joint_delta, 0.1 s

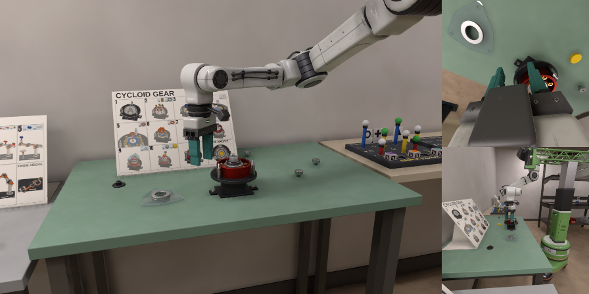R joints -5 63 -98 107 62 -92 69, 609 403 104, -1 -1 -100, 71 -71 0, 51. Torso joints 534. Base. Camera -262 557 389, 93 -22 -28, -24 -97 -1

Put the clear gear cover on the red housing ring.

R418492514399490537486520 B500500500
